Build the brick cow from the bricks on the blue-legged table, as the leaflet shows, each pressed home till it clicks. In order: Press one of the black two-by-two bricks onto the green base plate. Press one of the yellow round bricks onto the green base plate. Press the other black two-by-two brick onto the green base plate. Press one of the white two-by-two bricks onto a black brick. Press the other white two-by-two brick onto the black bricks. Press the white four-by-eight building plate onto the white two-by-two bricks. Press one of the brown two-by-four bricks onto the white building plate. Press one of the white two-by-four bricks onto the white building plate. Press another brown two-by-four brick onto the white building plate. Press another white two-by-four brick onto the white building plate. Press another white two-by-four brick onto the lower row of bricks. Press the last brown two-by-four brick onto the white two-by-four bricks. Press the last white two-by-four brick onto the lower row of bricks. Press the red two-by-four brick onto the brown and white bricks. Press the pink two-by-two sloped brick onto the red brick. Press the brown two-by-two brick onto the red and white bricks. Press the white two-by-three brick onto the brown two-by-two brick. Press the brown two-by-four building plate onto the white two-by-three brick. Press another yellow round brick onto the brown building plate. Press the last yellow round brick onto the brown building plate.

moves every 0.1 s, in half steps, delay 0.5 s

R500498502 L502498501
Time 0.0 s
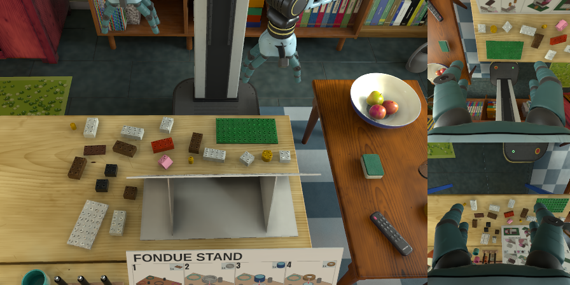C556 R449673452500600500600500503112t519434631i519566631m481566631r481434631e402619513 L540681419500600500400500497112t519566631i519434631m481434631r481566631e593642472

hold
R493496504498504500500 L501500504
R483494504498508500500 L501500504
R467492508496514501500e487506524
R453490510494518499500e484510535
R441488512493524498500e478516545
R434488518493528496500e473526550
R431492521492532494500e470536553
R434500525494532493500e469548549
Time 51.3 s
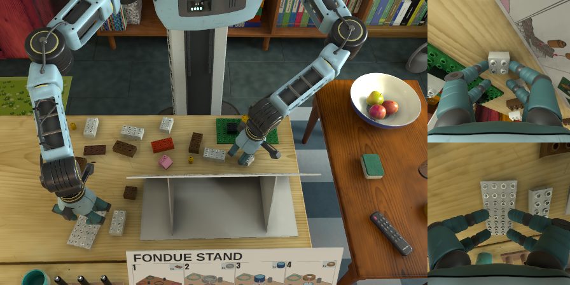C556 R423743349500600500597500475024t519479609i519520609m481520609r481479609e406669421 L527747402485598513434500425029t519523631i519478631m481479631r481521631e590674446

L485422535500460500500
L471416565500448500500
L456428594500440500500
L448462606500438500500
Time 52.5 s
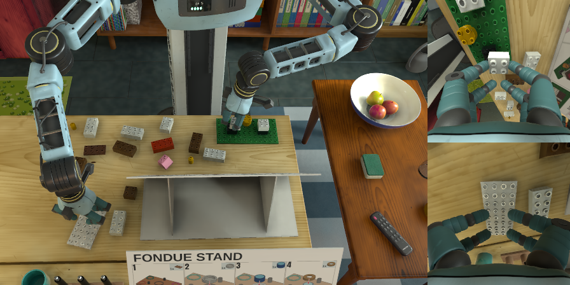C556 R423743349500600500597500475024t519479609i519520609m481520609r481479609e406669421 L517733422480598502484499401027t519521630i519478631m481489628r481511628e599669450

hold
hold
L502500502t500486496i500523491m500511495r500489495
L502502502t500476489i500537480m500525485r500475485
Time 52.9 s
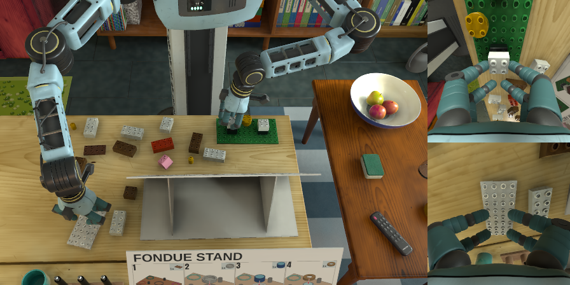C556 R423743349500600500597500475024t519479609i519520609m481520609r481479609e406669421 L516738425479598500501500400027t519521630i519478631m481489628r481511628e599671451

Lt500469484i500545470m500531477r500469477
Lm500527480r500473480
Lt500469485i500546469m500527480r500473480
L500500502
hold
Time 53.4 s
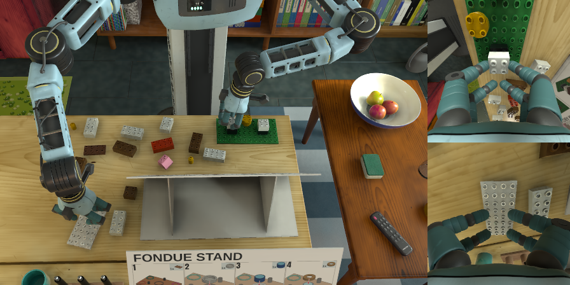C556 R423743349500600500597500475024t519479609i519520609m481520609r481479609e406669421 L516738425479598500501500400026t519521630i519479631m481493627r481507627e598672451

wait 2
L502500502
L502502500502502500500
L502504500
L502504500
L502506502
L502508502
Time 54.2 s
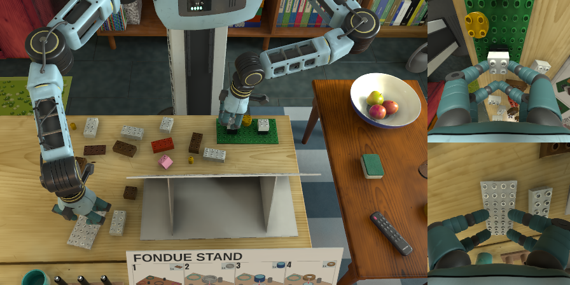C556 R423743349500600500597500475024t519479609i519520609m481520609r481479609e406669421 L516738425479598500501500400024t519520630i519479631m481495625r481505625e598672451

L502510502
L500512502
L500516502
L500518502
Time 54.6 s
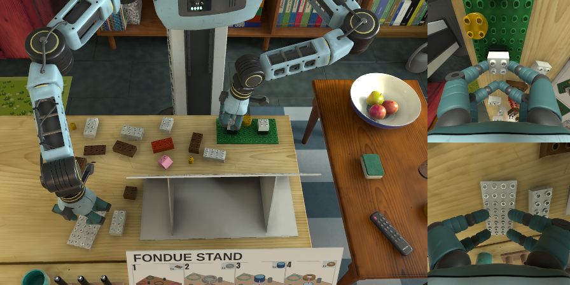C556 R423743349500600500597500475024t519479609i519520609m481520609r481479609e406669421 L516739425479598501500501400024t519520630i519479631m481495625r481505625e598672450

L500518502
L500518502
hold
hold
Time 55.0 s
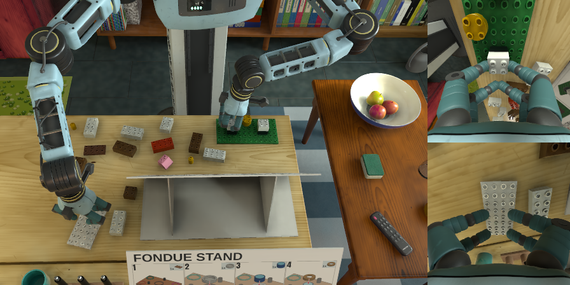C556 R423743349500600500597500475024t519479609i519520609m481520609r481479609e406669421 L516740425479598501500501400024t519519630i519479631m481495625r481505625e598673451

R502514502500498500500 L500508502t499471486i500543473m500525483r500475483
R504530502 L502500502t500479492i500532485m500517490r500483490
R504540502 Lt500493498i500512496m500506497r500494497
R502540502 Lt500501500i500499500m500499500r500501500
